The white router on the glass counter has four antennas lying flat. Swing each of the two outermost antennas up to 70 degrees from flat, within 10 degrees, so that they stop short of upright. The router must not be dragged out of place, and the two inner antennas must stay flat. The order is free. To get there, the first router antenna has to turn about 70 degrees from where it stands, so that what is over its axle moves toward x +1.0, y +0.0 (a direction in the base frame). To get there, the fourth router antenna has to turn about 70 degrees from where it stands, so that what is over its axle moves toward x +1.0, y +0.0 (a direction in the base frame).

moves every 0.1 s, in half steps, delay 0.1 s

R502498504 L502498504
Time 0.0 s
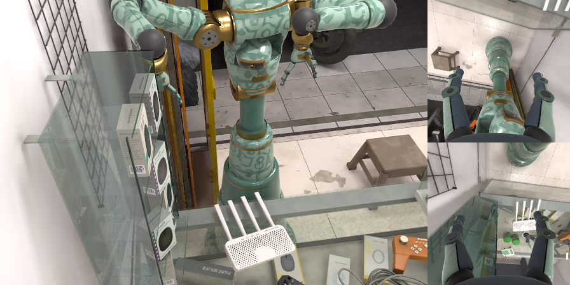C542 R466659465500600500596500528083t500451596i500549597e442617524 L558666497500600500404500472083t500550596i500451597e615632524

Rt500505502i500498501
Rt500521506i500487505
Rt500542505i500472507
Rt500558495i500465505
Rt500555483i500468501
Rt500535484
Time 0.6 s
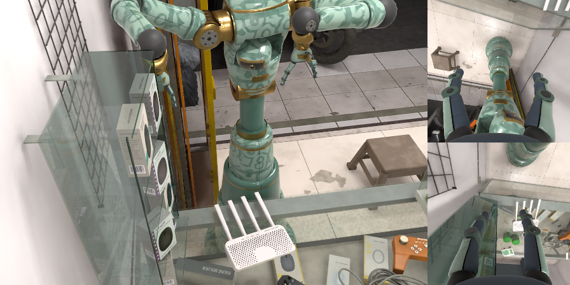C542 R466659465500600500596500528009t500502600i500521604e442616524 L558666497500600500404500472083t500550596i500451597e615632524

hold
hold
Rt500508493i500486499
R500502504i500486499 L500502504
R500510504i500488499e506502499 L500510504e499522494
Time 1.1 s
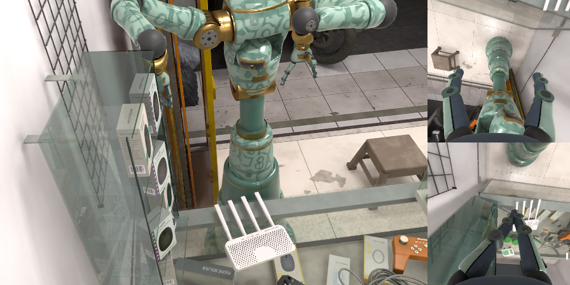C542 R466659465500600500596500528000t500515595i500521604e442617524 L558666497500600500404500472083t500550596i500451597e615632524

R502520504t500511490i500487499e510510499 L502522504e499540492
R502530504e512520499 L502532502e499550492
R502540504e510528499 L502542502e499556492
R500550504t500510490i500488499e508534497 L502550504e501560492
R500548504t500509491e506536497 L500550504e501558494
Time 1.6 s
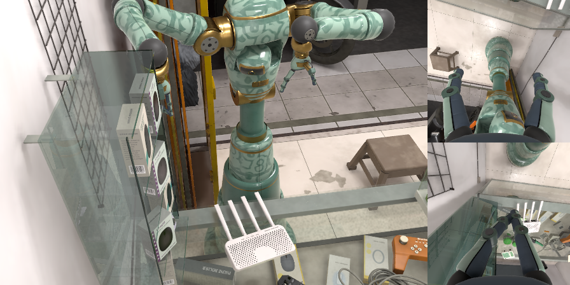C542 R466668465500600500596500528000t500514594i500520604e444622525 L558675497500600500404500472083t500550596i500451597e615645522

R502542504t500510489i500493500e506536497 L500544504e499552494
R502538504i500490499e506536497 L502540504e499550494
R502540504t500512488i500493500e506536497 L502540504e500550496
R500540504t500510490i500494500e506536497 L502542504e499550494
R500538504t500511489i500494500e506536497 L500538504e499548494
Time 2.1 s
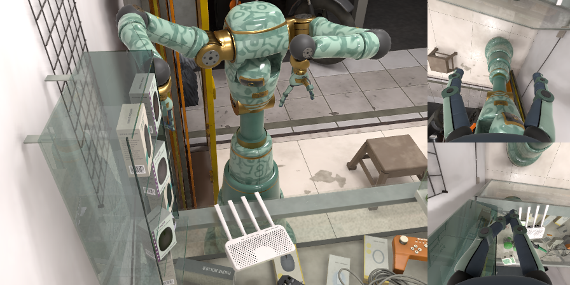C542 R466680465500600500596500528000t500513593i500519604e445632525 L558687497500600500404500472083t500550596i500451597e615659521

R502538504t500509490i500495500e505536495 L500540502e499548494
R502538504t500508491i500491499e505536495 L502538502e500546496
R502540504t500509491e505536495 L502540504e500548496
R500538504e505536495 L502538504e500548496
R500536504e506536497 L502538504e499548494
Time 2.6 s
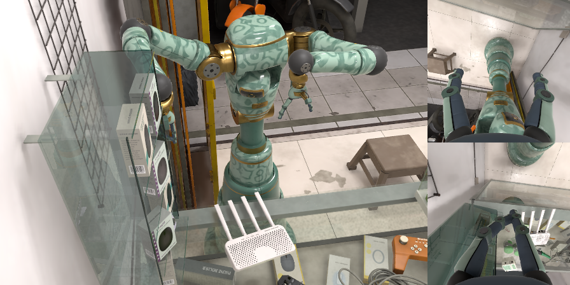C542 R466691465500600500596500528000t500514592i500519604e446642525 L558698497500600500404500473083t500550596i500451597e615671519

R500540504i500492500e505538495 L500540504e499548494
R502540504t500508492e505538495 L500540504e499548494
R502538504i500493500e505538495 L502538502e499548494
R502540504i500491499e505538495 L502540502e499550494
R500538504t500507493e506538497 L500540504e499550494
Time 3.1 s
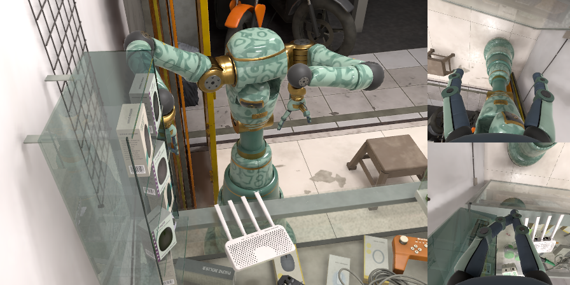C542 R466702465500600500596500528000t500514591i500521604e446652525 L558708497500600500404500472083t500550596i500451597e615684518

R500534504i500492500e508536497 L500536504e499550492
R500526504e508532499 L500528504e497544492
R502516504i500493500e508518499 L502516504e497530494
Re506504497 Le498514496
R500500504 L500500504
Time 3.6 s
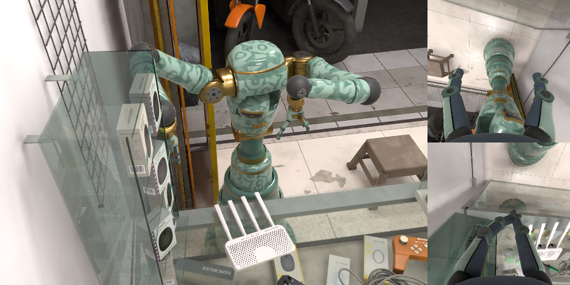C542 R466709465500600500596500528000t500514591i500521604e448658526 L558716497500600500404500472083t500550596i500451597e615693516

Rt500507494i500492499
hold
Rt500506494i500493499
L502500502
R506500501498496504500 L502502496498502500500
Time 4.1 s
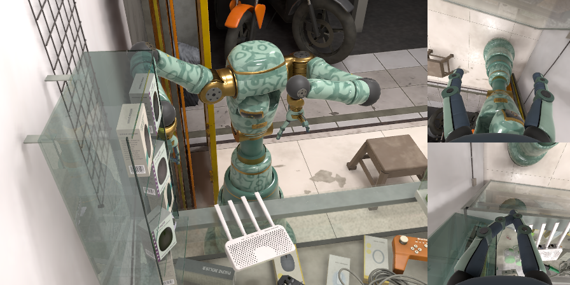C542 R466709465500600500596500528000t500514591i500520604e448658526 L558716497500600500404500473083t500550596i500451597e614693516

R510502501499490506500i500494499 L499502488496504502500e500492502
R514502500497486508500t500505495 L498502482494506503500e500490502
R516502500497484510500i500493499 L497500478492508503500e496486500
R518504500495480513500t500504496i500492499e506500487 L495502474492508503500e496486500
R520506500496478515500t500505495i500495499e502506484 L494502470492510503500e494484501
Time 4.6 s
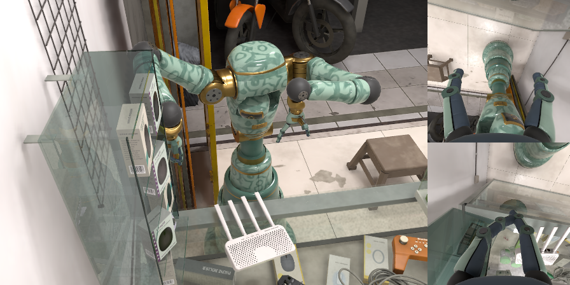C542 R468710464493600498592507538000t500514590i500519603e450657524 L557716492498600496403497477083t500550596i500451597e614690517

R520508498496478515500i500492499 L494502466490512503500
R524508497496476515500i500495500 L494502465488512503500
R526508499496472517500t500505496i500496500e512500480 L493506463488512503500
R528508499496472517500e508506479 L493504459488512503500
R528508499494472517500e511502478 L493504457489514505500
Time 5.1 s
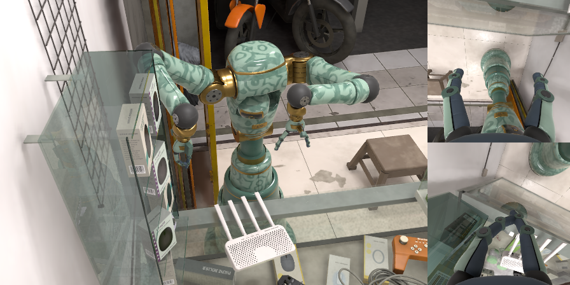C542 R474713463480598491579521557000t500515590i500520603e452657520 L555718482494599487401493488083t500550596i500451597e612690515

R528508499494470519500i500493499e513500478 L493504457487514506500
R530508498494470519500i500494500e511506476 L493504457486514504500
R530510498496470517500i500495500e511510474 L492504455486514504500
R530510498496470517500e513508474 L492504455486514504500
R532510500496468519500e517502476 L492504455484514504500
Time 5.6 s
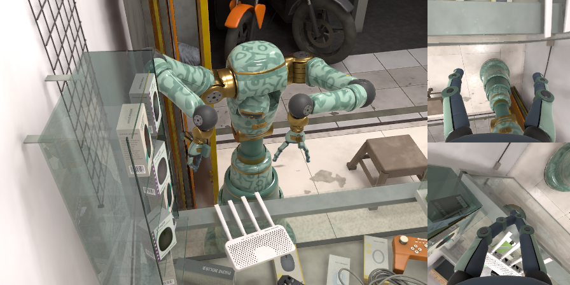C542 R481715461469593480556535575000t500515590i500521604e454659515 L552719469488597477401488502083t500550596i500451597e608692512

R532510500494468519500i500493499e519502475 L492504455484514504500
R532510500494468519500e517506474 L490504455484516504500
R532510500496468519500t500504496e515510472 L490504455484516504500
R532510500496468519500i500495499e515512472 L492504455482514502500
R534510502496466517500e515514472 L490504455482514502500
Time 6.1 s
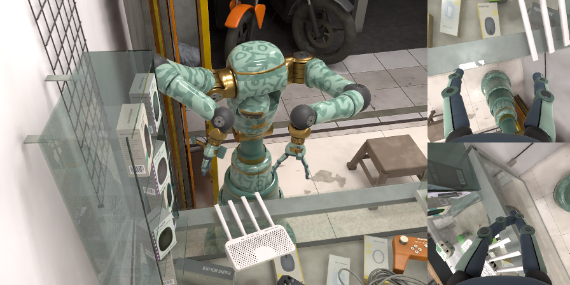C542 R489718460461586466525546585000t500515590i500520603e458660509 L550720456481592466402487518083t500550596i500451597e605695510

R534512502496466517500i500495500e517512472 L490504455484514504500
R532512502496468519500e517514472 L491504457484514504500
R532510502496468519500e517514474 L493504459482514502500
R532510502496466517500e517516474 L493504459480514502500
R535510504496466517500i500492499e517516474 L493502459482514502500
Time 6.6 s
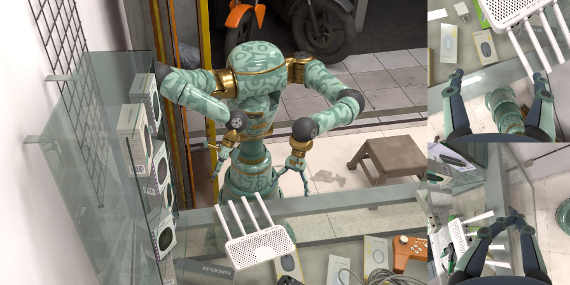C542 R498721459461578451491550586000t500516589i500521603e461664502 L547722443474585455406488532083t500550596i500451597e600698508

R535512504496468519500e519516474 L491504461482514502500
R533512504496468519500e519520474 L491504463482514502500
R533510504496466517500i500495500e515520476 L492504465480512502500
R533510506496466517500t500504496e517518478 L492502465480512502500
R533510506496468517500t500503497e522510481 L492502467480512502500
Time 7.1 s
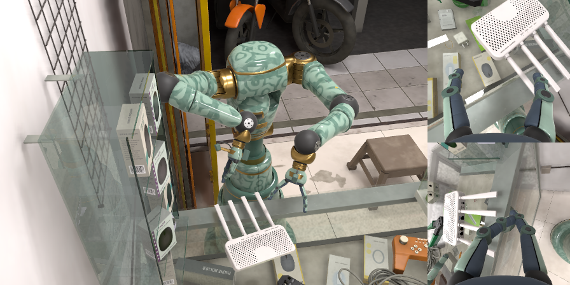C542 R507725459466570437457548576000t500515589i500520603e465668496 L544723432466576445411493545083t500550596i500451597e595701506

R533510506496468517500i500494499e522514481 L492504469482510502500
R533508506496468517500e518518480 L492504471482510502500
R531510508496468519500i500493499e520512483 L491502473480510500500
R531510508498470516500i500495500 L491502475480510500500
R531510508498470516500 L493502477480508502500
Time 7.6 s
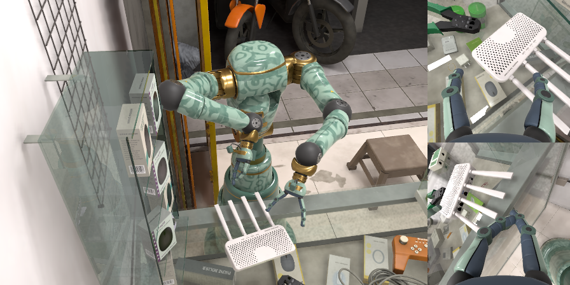C542 R515728460476563426430541558000t500515589i500520603e471671493 L541724423460566436416501554083t500550596i500451597e590705505

R531508508496470517500e518510486 L493502479482508502500
R529508509496472517500e514520482 L494502481482508500500
R527508509496472515500e514514486 L492502481482506500500
R525508509496474515500i500492499e519504492 L492502485482506500500
R525508509498476514500i500495499e519502494 L495502489484504500500
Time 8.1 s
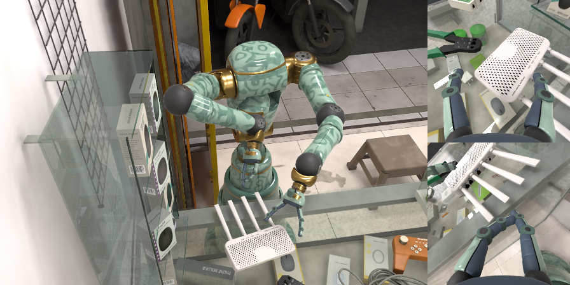C542 R523730462488558419412531536000t500515589i500520603e475673489 L539725416454554429420509559083t500550596i500451597e585708504

R523506509497476512500i500495499e515506494 L495500491486504500500
R521504509497480510500t500504496e507512491 L495500493486502500500
R517504508497482510500i500495500e503518490 L495500495488502499500
R515504506497486508500e503516492 L498500496490502501500
R511502507499488506500e503510496 L498498500492502501500
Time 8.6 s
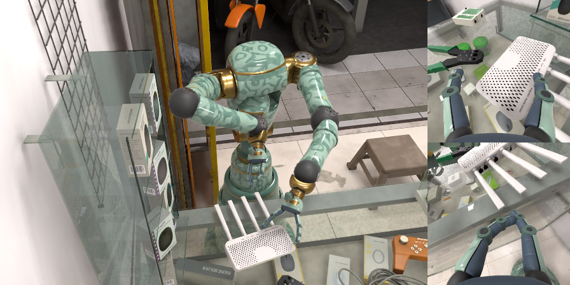C542 R528732463497555417404522518000t500516589i500521603e478675488 L537725412452545425422517560083t500550596i500451597e581710504

R507500505498494504500e502506496
hold
Ri500491499 L501498506
Ri500494500
hold
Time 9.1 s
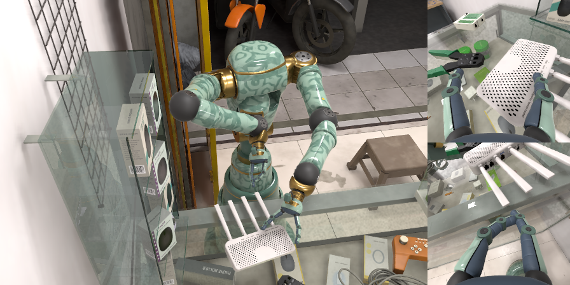C542 R529732463499555416403520514000t500516589i500520603e478676487 L537725411452543424422518560083t500550596i500451597e581710504

Ri500492499
Ri500492499
R502498504i500494499
R503498506t500503497
hold
Ri500495500
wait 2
R503510494492488503500 L501510506
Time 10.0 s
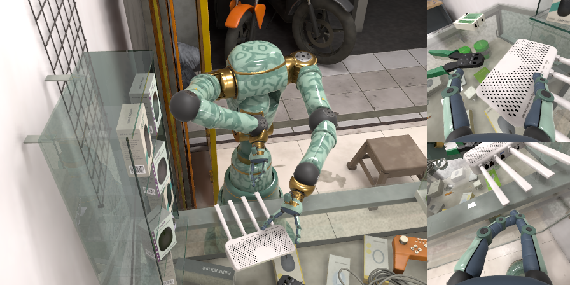C542 R530732464499555416403520514000t500516588i500521603e478676487 L537725411452543424422518560083t500550596i500451597e581710504

R506522483487478506500i500492499 L501522508
R506524479485474510500i500494499 L501526508
R508518481488472514500 L503524508
R508510483492476517500i500495500 L503520510
R506502487496482517500 L503520512
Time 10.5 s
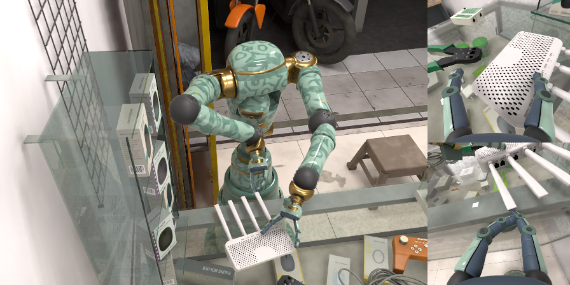C542 R531737459512547412401512493000t500516588i500520603e477678486 L537730412452543424422518560083t500549596i500451597e581713504

R503498492497490510500i500493500 L505524509
R503498494498496504500i500488498 L507528507t500503499
Ri500489499 Lt500505498
Rt500503497i500489499 Lt500507497
Rt500507500i500488498 L508526503t500508497
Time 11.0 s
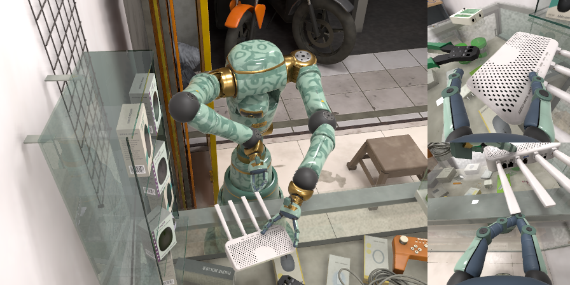C542 R531737458515546413401505486000t500517587i500520603e478678486 L537731413450541423421514559083t500545598i500451597e581714504

R502498496t500508499i500486498 Lt500509497
Rt500504495i500483497 Lt500509497
Rt500504498i500487498 Lt500509496
R502496496t500504498i500490499 Lt500509495
R502490498498498502500t500502495i500492499e488504501 L502524500
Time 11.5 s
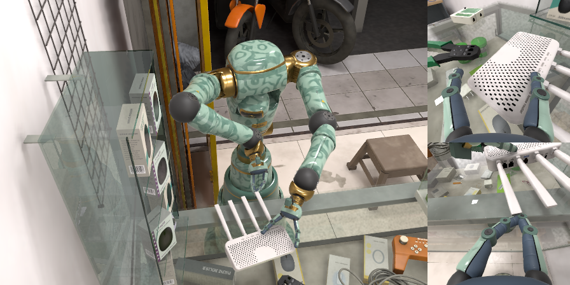C542 R532737458515546413401505486000t500520588i500524603e478678486 L537731413450541423420513559083t500547598i500451597e582714504

R500482500498494502500t500501494e481504506 L502524496t500509495
R498476502496492502500e475498509 L500522498t500508496
R498470502494492503500t500501498i500490499e473494509
R500462498494492503500t500501500i500489499 L498522502t500506498
R501458494492492501500t500501500i500487499
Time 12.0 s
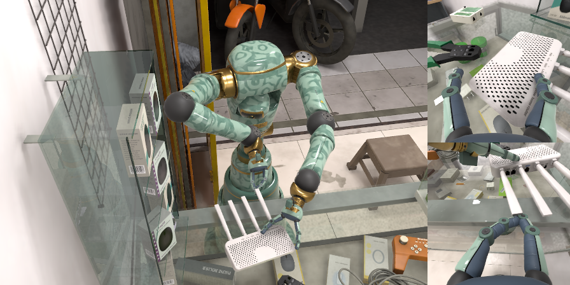C542 R532732458518544412402502481000t500519587i500523602e472677489 L537731412450541424421513559083t500551595i500451597e580714504

R503454490490492499500i500486499 Lt500505498
R504454485490494499500t500501499i500485498
R508454479490494497500i500484497 Lt500505498
R509456475492496497500i500483497
R509460471492496497500t500501499i500482496 Lt500504498
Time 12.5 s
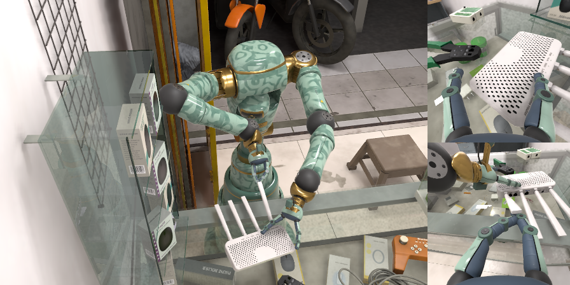C542 R533721453524536410403501475000t500517588i500520602e469672492 L537731412450541424421513560083t500551596i500451597e580714504

R510464469492496497500i500481495
R510468467492496497500i500481495
R510474467494498499500i500482496
R511480471496498498500i500492499
R509484475i500496500
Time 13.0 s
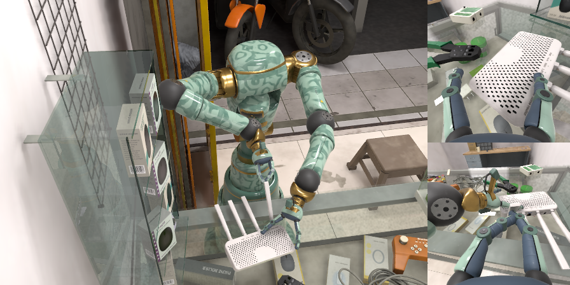C542 R536712445527530408404502472000t500516589i500518602e469671493 L537731412450541424421513560083t500551596i500451597e580714504

R506488479498500498500i500495500 Lt500503498
R500494486i500493499
R487504495502506498500t500502498i500491499
R474514505503512496500i500490499
R461524513505516495500i500493499 Lt500502499
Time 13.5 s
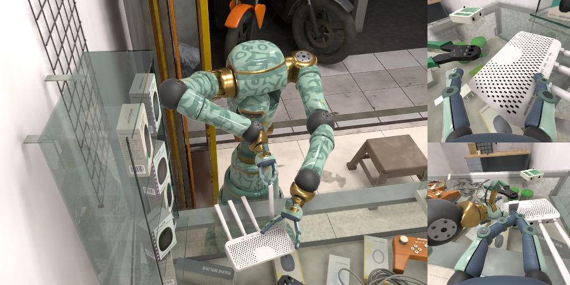C542 R535711441525529408403503475000t500516589i500519602e469671493 L537731412450541424421513560083t500551595i500451597e580714504

R454528516507520495500i500495500
R446530517507522495500i500496500
R442532519507524493500 Lt500501500
R440534521509526493500
R440534521509528493500
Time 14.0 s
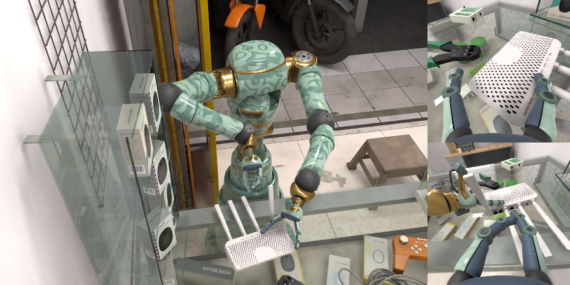C542 R522719445509534407401510494000t500516589i500520603e463675494 L537731412450541424421513560083t500551596i500451597e580714504

R440536523509528493500t500503498 Lt500501500
R442534523507528493500
R444532523507526495500
R450528520505522495500 Lt500501500
R458524517505518495500e489504507
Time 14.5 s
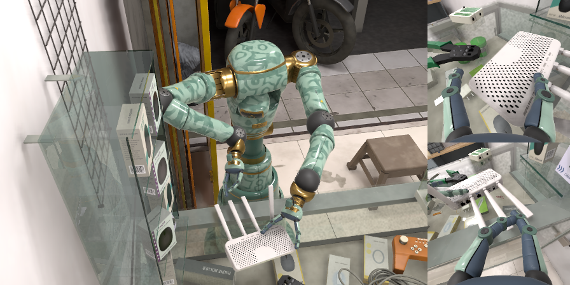C542 R507729451488541410403515520000t500516589i500521603e456680496 L537731412450541424421513560083t500550596i500451597e580714504

R467520514503516496500e495498505
R481510508 Lt500500499
hold
Rt500503497
hold
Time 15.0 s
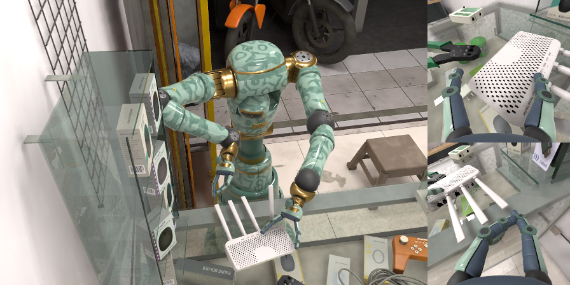C542 R501732453481544412406517528000t500517589i500521603e455680497 L537731412450541424421513560083t500550596i500451597e580714504

Lt500500501
hold
R500500500 Lt500499501
Ri500494499
hold
Rt500502498
R500500500
hold
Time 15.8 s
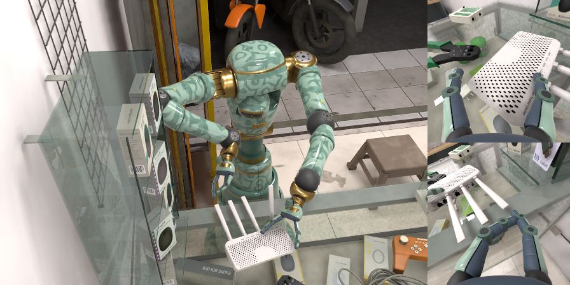C542 R501732453481544412406517528000t500517588i500521602e456680496 L537731412450541424421513560083t500550596i500451597e580714504

R500506496502498500500
R502520486504492502500
R504526479504488503500 Lt500499501
R505520477504486503500
R506510479505484505500
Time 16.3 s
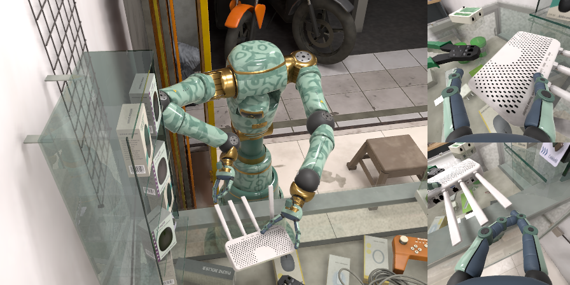C542 R502736450486546412404515523000t500517589i500521602e456682496 L537731412450541424421513560083t500550596i500451597e580714504

R504502485505484505500t500503498 Lt500498500
R503494492505484507500
R500488496501486510500i500493500
R500478498499486512500t500502498i500490500
R502470498499484512500i500488499
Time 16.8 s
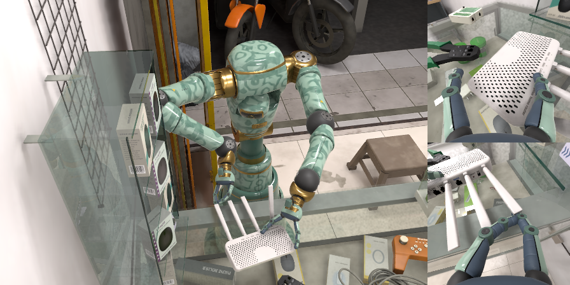C542 R502736447495548412401507510000t500518588i500522603e454680498 L537731412450541424421514560083t500549596i500451597e580714504

R502462496497482510500i500486498
R503456492495480509500i500485498
R504450485493480505500i500484498
R506448479490482503500t500502498i500483497
R509450473490484501500i500482496
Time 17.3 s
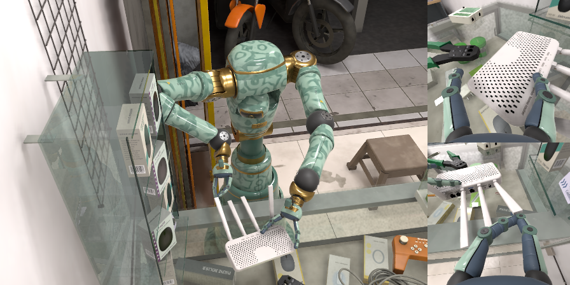C542 R503725445506545411400500493000t500517588i500520603e448677505 L537731412450541424421514560083t500549596i500451597e580714504

R510452467492486499500t500502498i500481496
R512456464492486497500i500481495
R514462462492488497500i500485497 Lt500499501
R514468464492490497500i500484496 Lt500498501
R512474466494492499500i500483496
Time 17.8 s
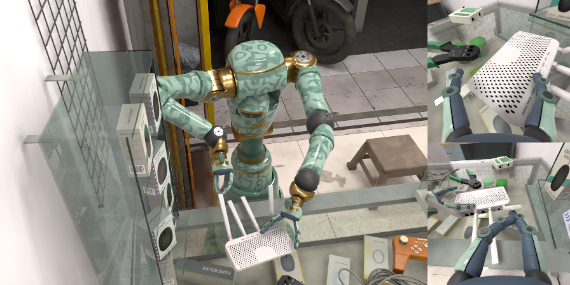C542 R506714437517538409402500482000t500515589i500518602e449674506 L537731412450541424421514560083t500549596i500451597e580714504

R509482473496494498500t500503497i500482495 Lt500497501
R508488481496496498500i500483496 Lt500497502
R503494494498498500500
R499500510500502502500 Lt500496502
R495502525502506502500i500488498
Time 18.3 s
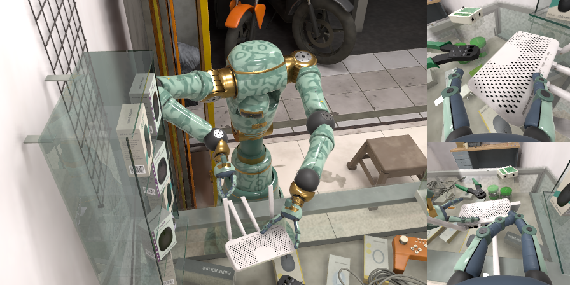C542 R507710432521535409402500478000t500514590i500517602e450673505 L537731412449541424421514560083t500549597i500451597e580714504

R492502535502508502500i500495500
R491500539502510502500i500497500 L502510500t500496501
R489500542502510502500i500497500 L502486500t500497501
R489498542502510504500 L510460503
R489494546502508504500t500504497 L525438509t500499500
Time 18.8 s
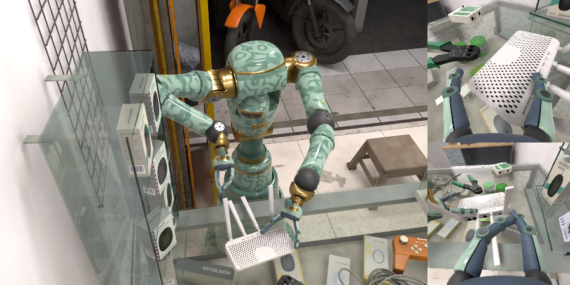C542 R505711441513537408401499486000t500515589i500519603e447673509 L537729411451543424422516560083t500547597i500451597e582711504

R493494543502508502500 L545440519t500502499
R494496537502506502500 L557452523t500503499
R497498525500504502500 L557468523
L551480520
R498500504500502500500 L534488514
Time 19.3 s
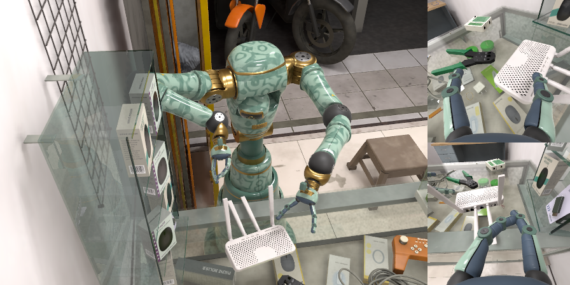C542 R503711449507538408400497491000t500516589i500520603e445673512 L549717415452543424422518560083t500550597i500451597e596708506

L515494508
L505498505
hold
hold
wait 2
R502498504 L501498508
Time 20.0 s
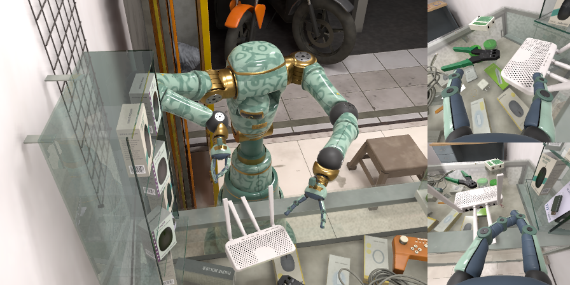C542 R503711449506539408400497492000t500517589i500521603e445673512 L553717416452543424422518560083t500550597i500451597e598708507

hold
hold
R502498504 L503498506
hold
hold
